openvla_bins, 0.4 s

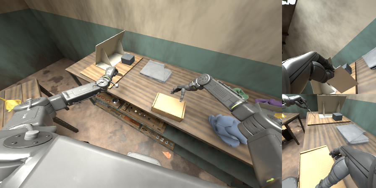R 247 17 665, -40 83 40, -39 -55 74, 81, tips 12 -10 103, 18 89 104, 4 89 105, -11 90 103, -24 88 86. L -191 -170 731, 13 -16 98, -12 98 17, 0, tips 13 -34 104, 20 -42 105, 5 -44 105, -9 -36 47, -18 -35 43. Base. Head 15 53. Camera 1489, 0 -61 -80

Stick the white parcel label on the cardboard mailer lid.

128 128 128 128 128 128 255 128 128 128 128 128 128 128 128 128 128 128 128 128 128 128 128 128 128 128 128 128 0 128 128 128 128 128 128 128 128 128 128 128 128 128 128 128 116 110 132 128 128
